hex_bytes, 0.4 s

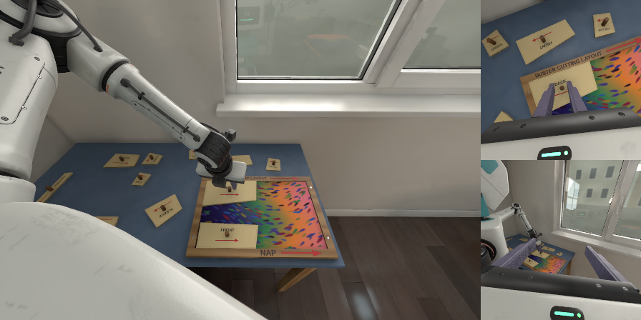R 435 64 -88, -47 13 87, 88 8 46, 128. L -40 482 346, 7 94 33, 98 0 -20, 32. Base. Head 26 46. Camera 533, 0 72 70, 100 0 0

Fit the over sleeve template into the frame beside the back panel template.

8008008008008008000009E85E96549AAA0B744C05800800800800800
